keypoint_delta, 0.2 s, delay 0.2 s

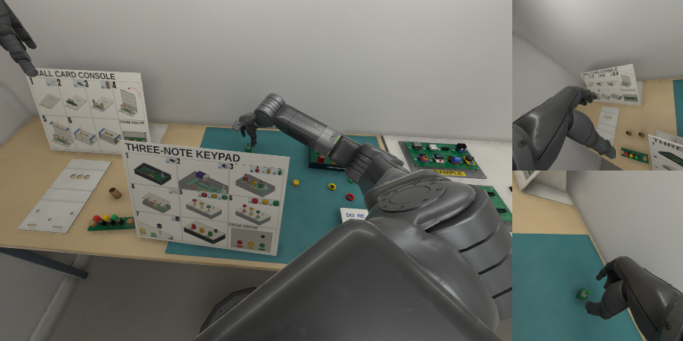R -29 573 587, -1 100 2, -54 -2 84, 31, tips 15 15 124, 15 78 125, 6 43 74, -10 40 66, -21 39 59. L -399 176 387, 0 100 0, 57 0 -82, 96, tips 15 12 123, 21 -106 124, 4 -106 125, -13 -107 122, -28 -104 102. Base. Head -35 52. Camera 643, 0 80 61, 100 0 0

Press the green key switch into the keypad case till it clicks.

R499525496496499505502500489t500506500i500494500m500500500r500500501l500500500 L499500500501500500501500500 B500500500
